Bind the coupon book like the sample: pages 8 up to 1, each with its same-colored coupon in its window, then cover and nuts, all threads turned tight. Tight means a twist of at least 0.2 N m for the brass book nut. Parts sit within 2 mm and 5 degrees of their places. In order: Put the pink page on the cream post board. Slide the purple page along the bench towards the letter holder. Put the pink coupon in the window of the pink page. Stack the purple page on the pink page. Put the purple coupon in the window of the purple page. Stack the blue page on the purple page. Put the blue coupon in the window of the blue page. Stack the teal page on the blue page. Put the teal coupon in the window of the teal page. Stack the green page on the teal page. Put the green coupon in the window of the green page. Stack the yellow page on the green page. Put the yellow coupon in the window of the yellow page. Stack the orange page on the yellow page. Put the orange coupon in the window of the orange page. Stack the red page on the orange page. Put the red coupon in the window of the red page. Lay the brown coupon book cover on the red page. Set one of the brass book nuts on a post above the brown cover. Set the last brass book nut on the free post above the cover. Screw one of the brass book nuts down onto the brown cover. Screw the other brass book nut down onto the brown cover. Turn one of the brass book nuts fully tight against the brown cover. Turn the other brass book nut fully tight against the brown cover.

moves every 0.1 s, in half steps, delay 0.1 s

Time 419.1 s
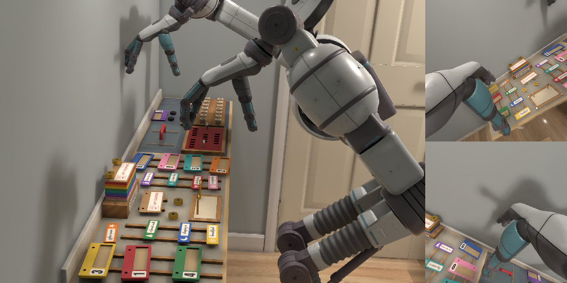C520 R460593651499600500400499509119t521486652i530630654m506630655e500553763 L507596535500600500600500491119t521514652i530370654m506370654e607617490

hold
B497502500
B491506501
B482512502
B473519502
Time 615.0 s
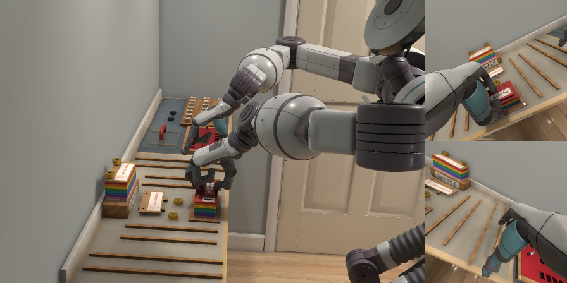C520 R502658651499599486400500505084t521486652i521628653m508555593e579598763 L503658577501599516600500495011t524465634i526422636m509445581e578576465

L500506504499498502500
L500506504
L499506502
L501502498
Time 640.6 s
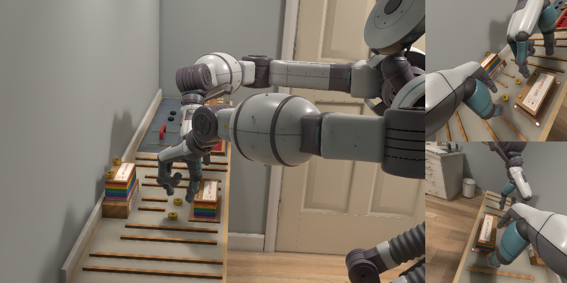C520 R499646593516599494473499404051t522510653i522610655m509554593e545607722 L484650554503600507583501444022t522471653i523413655m509446593e587576459

R488508549503524511500t500510500i500489500 L485518521498538503500
R488506549504524509500t500509500i500488500e527480546 L487528518498534503500
R488506549504522509500t500508500i501489500 L492540509499524502500
R490506545505518507500t500498500i500499500 L498546503500512500500
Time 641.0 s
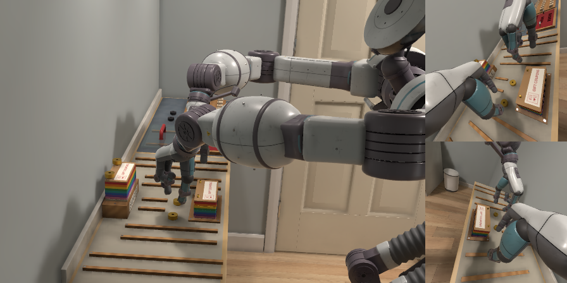C520 R496647603508600494456498410033t521522653i522596655m509554593e551604732 L481653559501600504565502424022t522471653i523413655m509446593e580579463

R492506537504514505500t500503499i500496499m500500499 L500540500500504500500
R492502530502510504500t500500499i500498500m500500501 L500526500
R494502522502506504500t500504500i500496500 L500514500
R496502514t500503501i500497501m500500501
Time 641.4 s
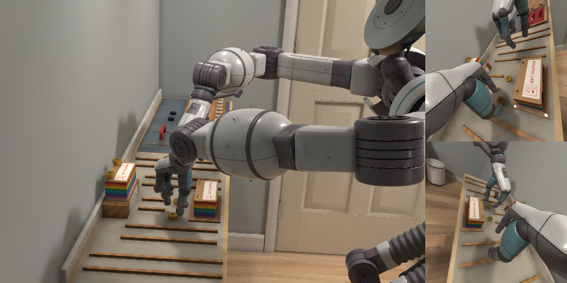C520 R493648612502600496446498416026t521526653i522590654m509554593e556603739 L480662559502600503560502420022t522471653i523413655m509446593e578582464

hold
Rt500501500i500497500
R500500500t500502500i500499500
hold
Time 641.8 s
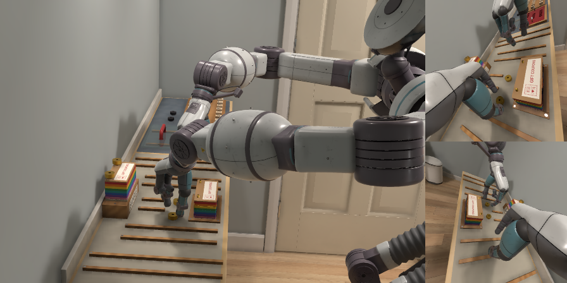C520 R493649614502600497446498416022t522528653i522587655m509554593e557603740 L480662559502600503560502420022t522471653i523413655m509446593e578582464

hold
L497514501
L495526501
L496528502
L497520501t500498500i500501500
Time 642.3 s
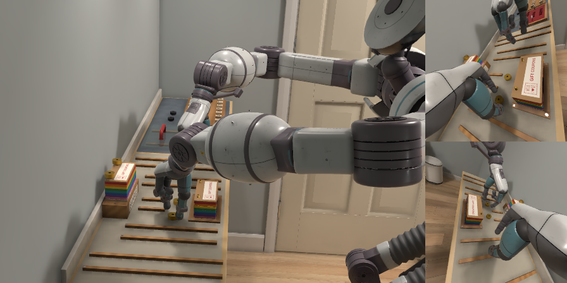C520 R493648614502600497446498416021t522529654i522587655m509554593e557603740 L480665559502600503560502420022t522471653i523413655m509446593e577583465

R500500500 L500510500t500495500i500504500
Lt500492500i501508500
Lt500489500i501510500
L500502500t500489500i501511500
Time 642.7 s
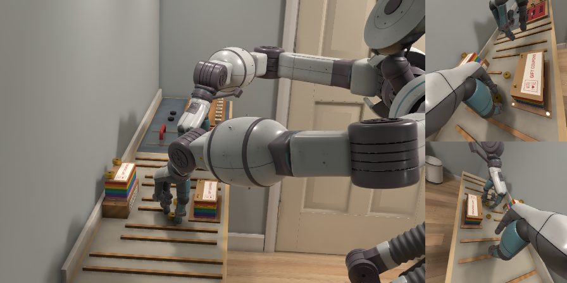C520 R493648614502600497446498416021t522529654i522587655m509554593e557603740 L480668559502600503560502420014t522466653i523418655m509446593e576583465

Lt500499500i500501500
L500500500t500497498i500503498m500500498
L500484500t500493497i501507497m500501496
L500464500500498500500
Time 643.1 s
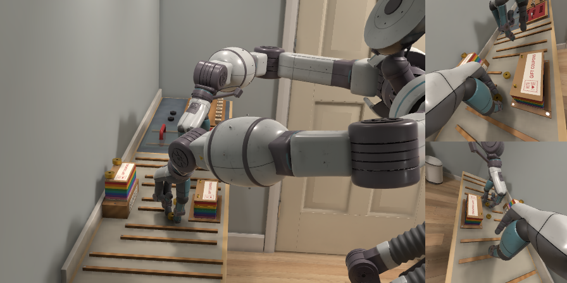C520 R493649614502600497446498416021t522529654i522587655m509554593e557603740 L480667559502600503560502420010t522464654i523420655m509445593e576583465

L500450500500486500500t500491498i501508498m500500496
L500450500500472500500m500500496
L502456501500466500500m500500496e517472494
L504462500499464502500m500500496
